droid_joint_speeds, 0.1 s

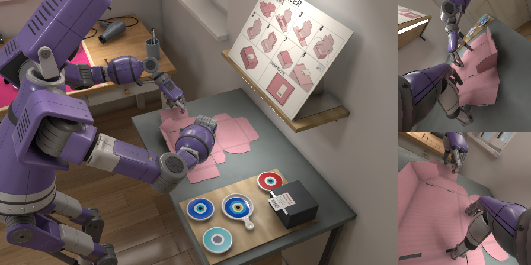R joints 78 26 -71 74 67 -45 -13, 573 -20 815, 3 1 -100, 57 82 3, 96, tips 14 -9 123, 21 103 125, 5 101 125, -12 103 122. L joints 53 39 -27 83 79 -64 -65, 547 201 842, 21 -7 -97, -31 94 -14, 35, tips 15 -13 111, 15 -81 112, 6 -43 75, -10 -40 66. Torso joints 451. Base. Camera 45 -1029 1891, 33 67 -66, 90 -44 0

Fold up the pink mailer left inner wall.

[0.00, 0.00, 0.00, 0.00, 0.00, 0.00, 0.00, 0.02, 0.000, 0.000, 0.000, 0.000, 0.000, 0.000, 0.000, 0.016, -0.004, 0.000, 0.000, 0.000, 0.10, 0.04, -0.01, 0.26, -0.07, -0.12, 0.32, 0.69, 0.000, 0.000, 0.000, 0.000, 0.000, 0.000, 0.000, 0.000, 0.000, 0.000, 0.000, 0.000, 0.000, 0.000, 0.000, 0.00]
